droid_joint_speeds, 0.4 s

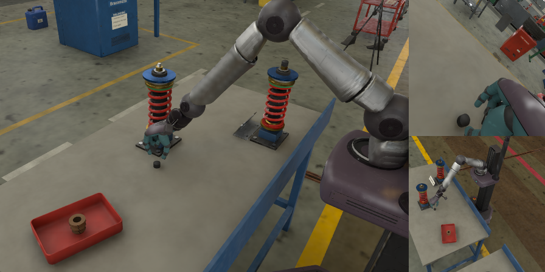R joints -10 60 1 84 20 -1 -20, 673 124 795, 0 0 -100, 99 17 0, 23, tips 14 21 124, 15 73 125, 7 44 74, -10 40 66, -21 39 60. Torso joints 694. Base. Camera 65 869 1502, 42 -72 -55, -84 -54 7

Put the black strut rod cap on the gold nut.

[0.04, 0.15, 0.05, -0.06, -0.03, -0.09, -0.01, 0.77, 0.000, 0.000, 0.000, 0.000, 0.000, 0.000, 0.000, 0.000, 0.000, 0.000, 0.000, 0.000, 0.000, 0.000, 0.000, 0.000, 0.000, 0.000, 0.000]
